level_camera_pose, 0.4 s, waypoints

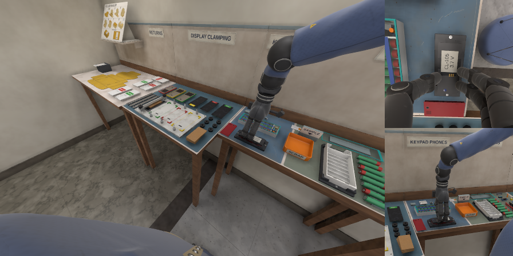R 282 426 459, -2 100 -1, -64 -2 -77, 29, tips 0 -27 177, 15 26 178, -15 25 178. Camera 471, 0 65 76, 100 0 0
R570606365498600499436498423029t500500500i500500500m500500500

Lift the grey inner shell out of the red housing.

R570605365498600499436498423009t500543477i500465485m500466485
